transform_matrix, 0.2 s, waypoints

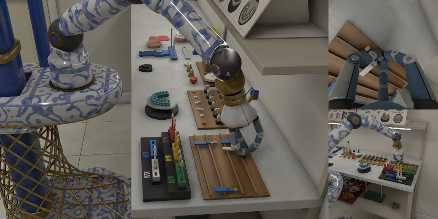R 573 -396 23, 30 -9 -95, 23 -96 16, 9, tips 0 -14 146, 9 6 145, -11 7 146. Base. Camera 285 -1126 596, 8 85 -52, 100 -8 0
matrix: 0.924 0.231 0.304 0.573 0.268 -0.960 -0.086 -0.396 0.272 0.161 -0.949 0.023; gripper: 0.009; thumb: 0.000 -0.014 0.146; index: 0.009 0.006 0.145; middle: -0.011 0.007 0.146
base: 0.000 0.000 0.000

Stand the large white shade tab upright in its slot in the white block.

matrix: 0.924 0.231 0.304 0.573 0.268 -0.959 -0.087 -0.396 0.272 0.162 -0.949 0.023; gripper: 0.000; thumb: 0.000 -0.011 0.145; index: 0.008 0.004 0.144; middle: -0.008 0.005 0.145
